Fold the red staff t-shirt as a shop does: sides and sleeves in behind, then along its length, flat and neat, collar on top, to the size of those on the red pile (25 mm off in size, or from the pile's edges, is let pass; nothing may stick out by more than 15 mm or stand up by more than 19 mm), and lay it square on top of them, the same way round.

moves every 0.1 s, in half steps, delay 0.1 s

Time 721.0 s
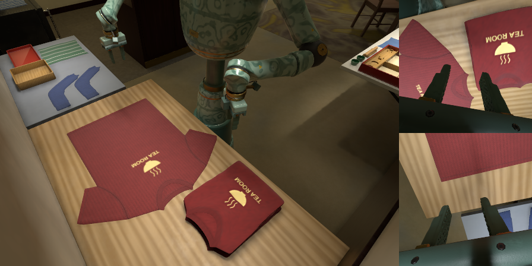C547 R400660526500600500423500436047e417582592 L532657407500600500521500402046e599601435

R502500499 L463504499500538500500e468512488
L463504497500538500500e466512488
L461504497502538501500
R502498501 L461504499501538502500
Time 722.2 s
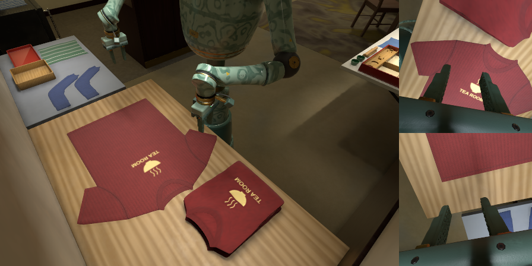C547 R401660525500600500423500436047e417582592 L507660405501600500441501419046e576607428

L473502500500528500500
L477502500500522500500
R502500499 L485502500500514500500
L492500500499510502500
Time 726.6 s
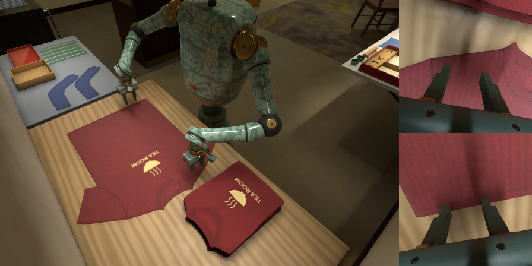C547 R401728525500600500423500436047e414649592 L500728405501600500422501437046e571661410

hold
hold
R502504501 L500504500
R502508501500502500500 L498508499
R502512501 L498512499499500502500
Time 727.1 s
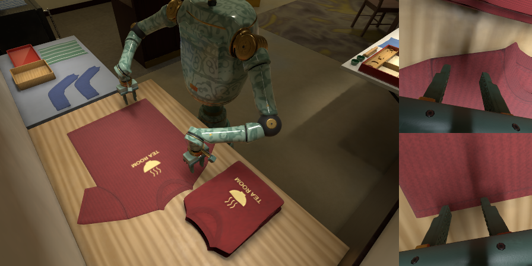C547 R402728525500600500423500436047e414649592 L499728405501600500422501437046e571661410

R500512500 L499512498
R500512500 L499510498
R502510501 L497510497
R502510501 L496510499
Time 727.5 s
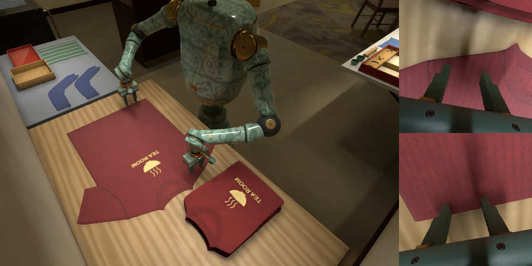C547 R402731525500600500422500437047e415650592 L499731404500600500422500437046e570662411

R502512501 L496510499
R502512501 L498510499
R500512500 L499512498
R500510500 L499512498
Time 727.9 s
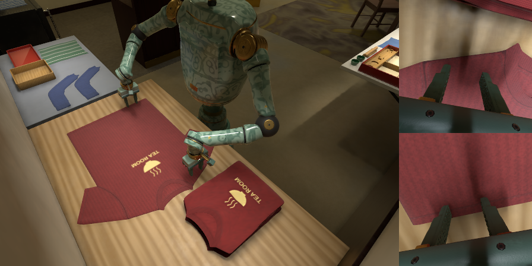C547 R402733525500600500422500437047e415652591 L498733404500600500422500437046e569663411

R502510501 L497510497
R502508501 L498508499501498502500
hold
L500500500500500500500
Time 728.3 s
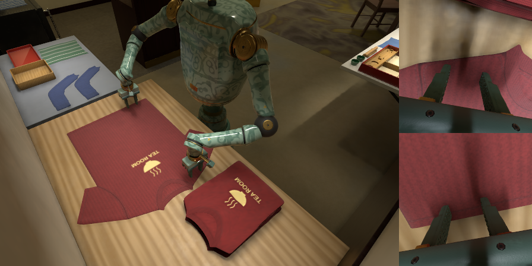C547 R402735525500600500422500437047e416653591 L498735403499600500423500436046e568664412

hold
R500500500
R500502500 L502500501
R500504500 L502502501
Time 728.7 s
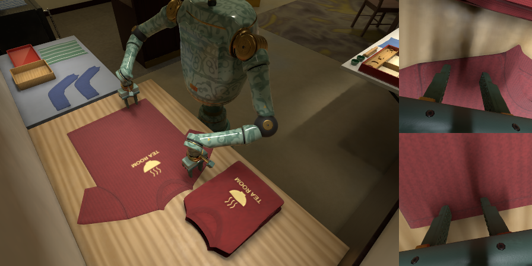C547 R402735525500600500422500437047e416653591 L498735403500600500423500437046e568664412

R502504501 L500504500
R502504501 L500506500
R500504500 L500506500
R500504500 L502506501
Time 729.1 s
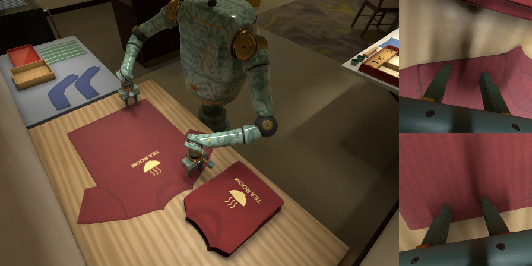C547 R402736525500600500422500437047e416653590 L498736403500600500423500437046e568664412

R500504500 L502506501
R500506500
hold
R500502500
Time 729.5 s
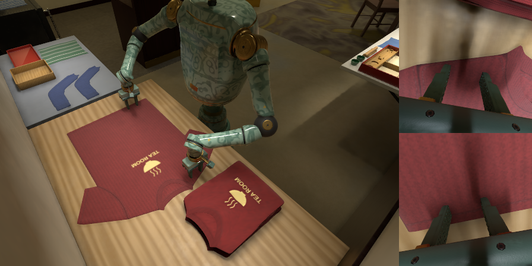C547 R402737525500600500422500437047e416654590 L498737403499600500423500437046e568664412

R500502500
R500504500
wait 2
R500504500500500500497 L500506500500500500497
hold
R500504500500500500497 L502504501501500498497
hold
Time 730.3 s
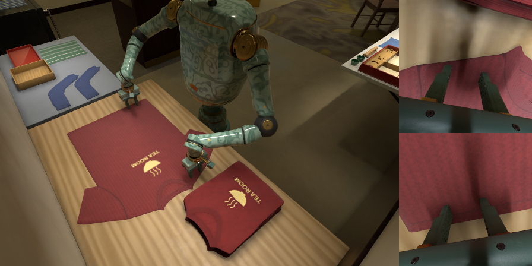C547 R402738525500600500422500437044e416654590 L498737403499600500423499437043e568664412

R500504500500500500497 L502506501500500500497
hold
R500504500500500500497 L502504501501500498497
L502504501501500498500
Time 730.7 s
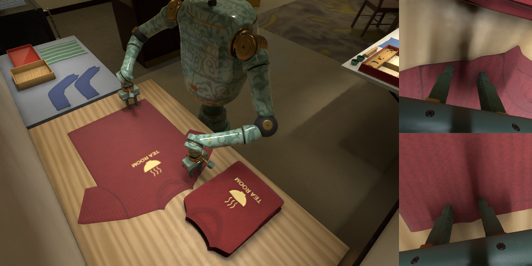C547 R402738525500600500423500437039e416654590 L498737403499600500423499437037e568664412

R499504502500502500497 L502506501500500500497
hold
R499504502500500500497 L502504501501500498497
hold
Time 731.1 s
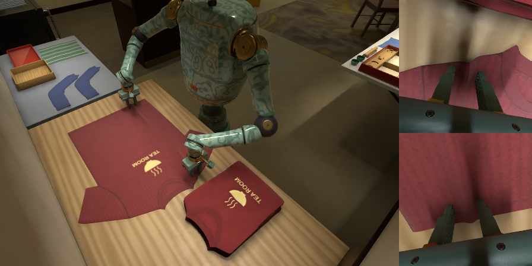C547 R402738525500600500422500437034e416654590 L498737403499600500423499437032e568664412

R500504500500500500497 L502506501500500500497
hold
R500504500500500500497 L502506501501500498497
L502506501501500498500
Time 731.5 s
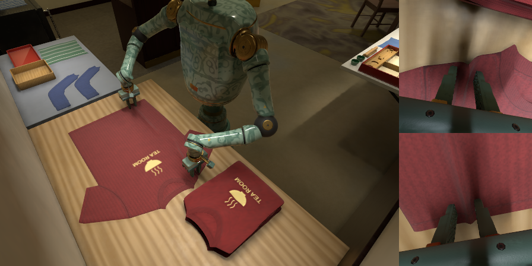C547 R402738525500600500422500437028e416654590 L498737403499600500423499437027e568664412

R499504502500500500497 L502504501500500500497
hold
R499506502500500500497 L502506501501500498497
hold
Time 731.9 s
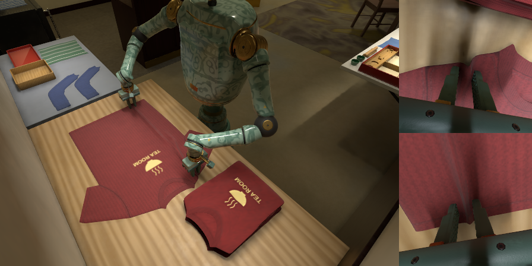C547 R402738525500600500422500437023e416654590 L497737403499600500423499437021e568664412

R500504500500500500497 L502506501501500498497
hold
R499504502500500500497 L502504501500500500497
hold
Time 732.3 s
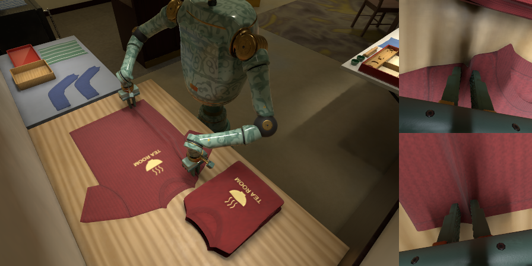C547 R402738525500600500422500437018e416654590 L497737403499600500423500437016e568664412

R500504500502500501497 L502506501500500500497
hold
R499506502500500500497 L502504501501500498497
hold
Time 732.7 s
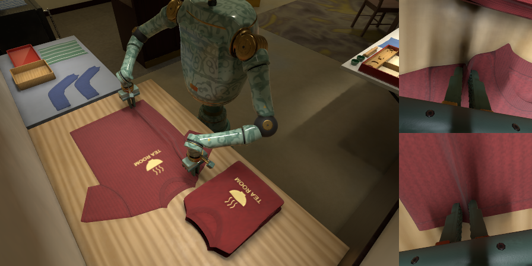C547 R402738525500600500422500437013e416654590 L497737403499600500423499437011e568664412

R499504502500500500497 L502506499501500498497
hold
hold
hold
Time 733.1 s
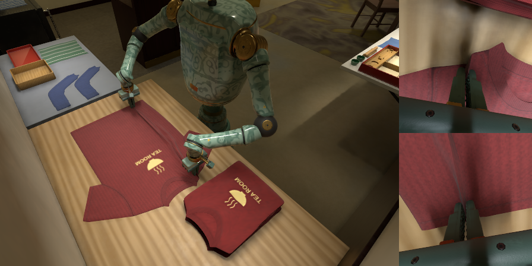C547 R402738525500600500422500437005e416654590 L497736403500600500423500437004e568664412

L502504501
L502504501500500500508
hold
L502506499
hold
hold
R499506502 L502504499
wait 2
R501504502
L502506499
hold
R499506502
hold
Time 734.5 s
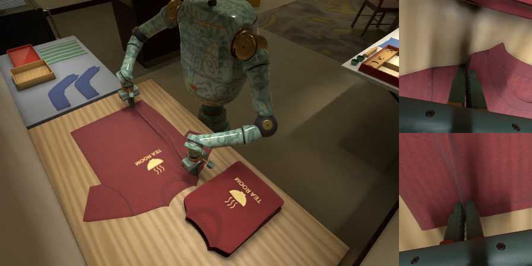C547 R402738525500600500422500437005e416654590 L497737403499600501423500437004e568664412

L502504501
R499504502
hold
hold
L502506499500500500490
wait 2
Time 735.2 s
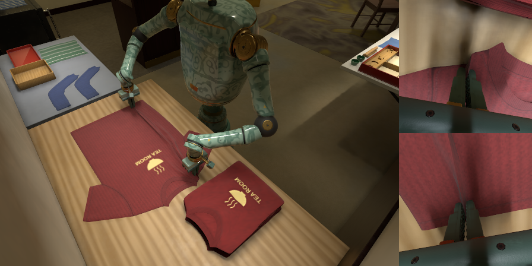C547 R402738525500600500422500437005e416654590 L497737403499600500422499437003e568664412

L502504499
R499498502 L502498499
R499490502 L502492499499500498500
R496478499 L501478496
R496466499 L499466496
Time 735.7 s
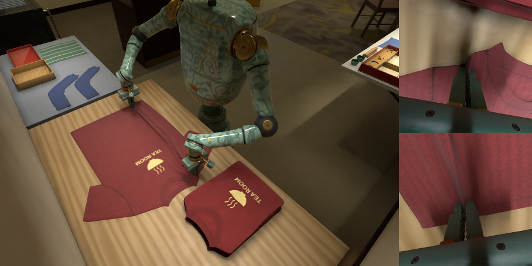C547 R402736525500600500422500437005e416653590 L498735403500600500422500437003e568664412

R496462499 L497462495
R496462499 L497464495
R494464498 L497464495
R496464499 L499464496501500498500
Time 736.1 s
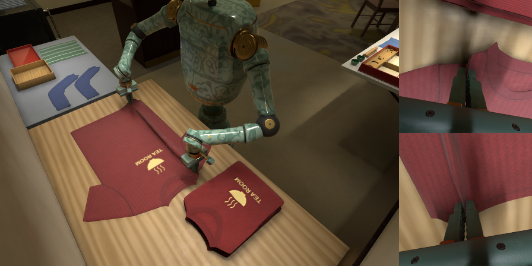C547 R401728525500600500422500437005e414650592 L497728402500600500422500437003e569661410

R494462498 L499464496
R496462499 L499464496
R498472499 L499472498
R498482499 L499482498
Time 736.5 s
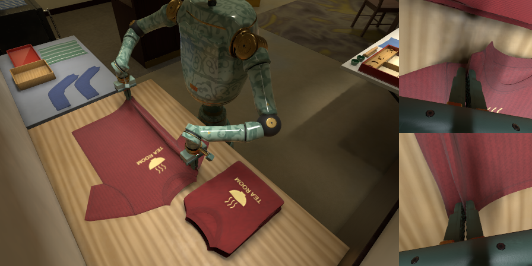C547 R400721524500600500422500437005e413647593 L497720401500600500423500437003e569658407

R498492501 L501490498
R499496502
hold
hold
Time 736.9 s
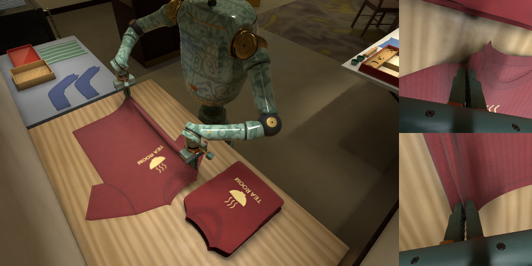C547 R400719524500600500422500437005e413645593 L497718401500600500422500437003e569657406

hold
hold
hold
hold
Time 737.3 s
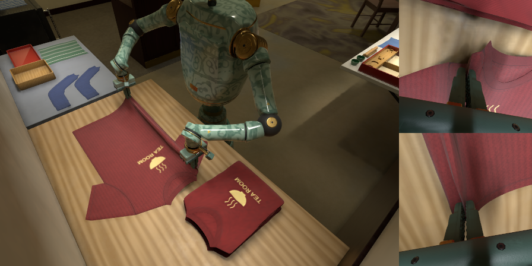C547 R400719524500600500422500437005e413645593 L497718401500600500422500437003e569657406

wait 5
R498496499 L498494499
R496488499 L499488498
R495478496 L497478495
R493468494 L493468494
R488458490501500502500 L490458491
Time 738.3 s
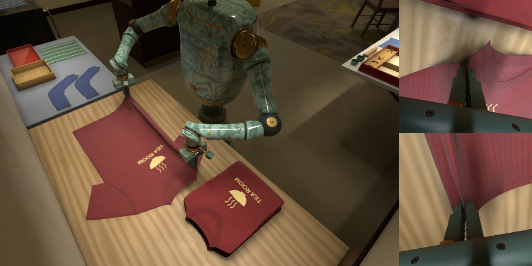C547 R399717524500600500422500437005e412645593 L496716401500600500422500437003e568656406

R484450489 L487452488
R483448489500500500500 L485448487
R483448489 L485448487
R483448487 L484448485
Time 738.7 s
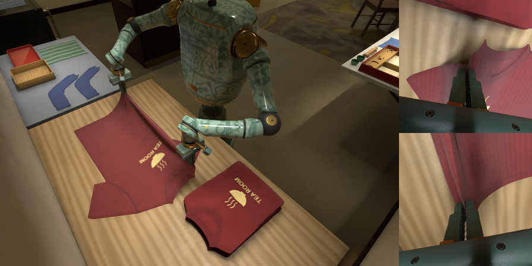C547 R396707521500600500422500437005e410641592 L493706398500600500422500437003e566652403

R481450486 L482448484
R482450484 L482450484498498499500
R480450484 L482452484
R480452484 L482452482
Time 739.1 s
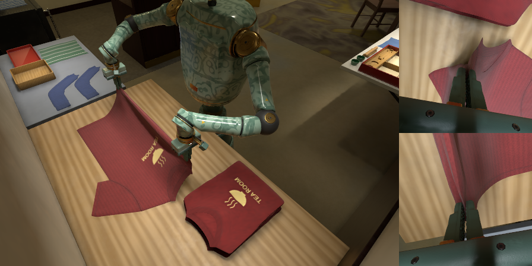C547 R392697518500600500422500437005e407638589 L490696395500600500423500437003e562647400

R479454486 L480452482
R478452483 L478452481
R476452482 L477454481
R477454481 L475454478
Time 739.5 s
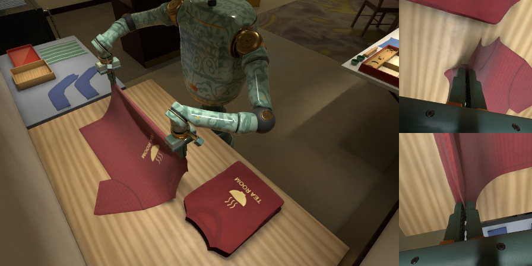C547 R387687514500600500422500437005e405634585 L485685391500600500423500436003e557642397

R475456480 L475456478e466486496
R473456479 L473456478e466482496
R475456480 L473458478e466480496
R478462481 L477462479e470478495
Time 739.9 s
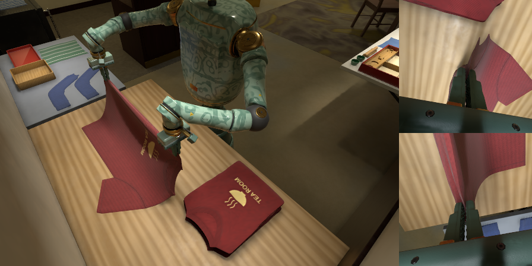C547 R382677510500600500422500437005e402630579 L480676387500600500423500436003e550638396

R481470486 L482470484
R486480490 L489480488
R493486496 L493488494
R499494498 L497494497
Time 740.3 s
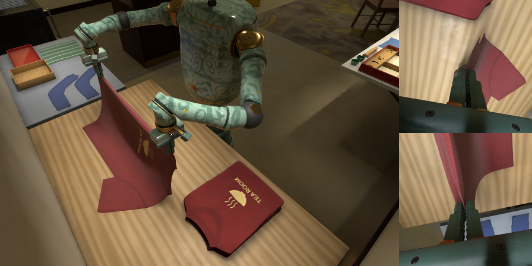C547 R378671506500600500422500437005e401628574 L476670383500600500423500436003e545634395

hold
hold
R499498502
hold
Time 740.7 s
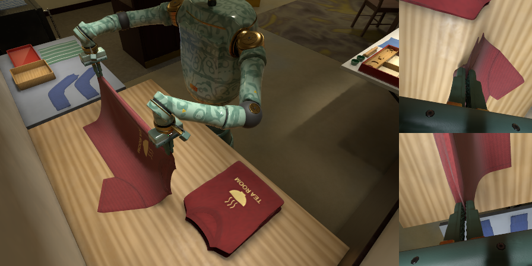C547 R377670506500600500422500437005e401627573 L475669383500600500423500436003e544634395

hold
hold
hold
hold
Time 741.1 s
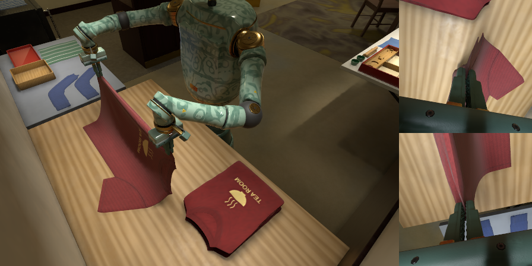C547 R377670506500600500422500437005e401627573 L475669383500600500423500436003e544634395

hold
hold
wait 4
R503502503 L503500503
R507504506499500502500 L507504504
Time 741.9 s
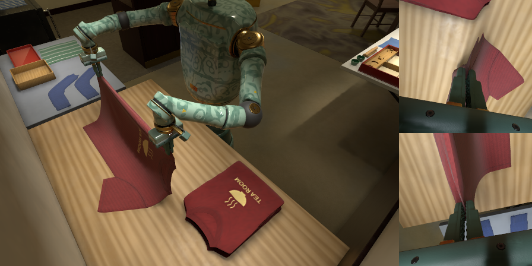C547 R377670506500600500422500437005e401627573 L475669383500600500423500436003e544634395

R511508512 L514508508498500501500
R516512515497500503500 L519512514497500503500
R521518521496500505500 L524518518496500505500
R524524524494500505500 L529522521496500505500
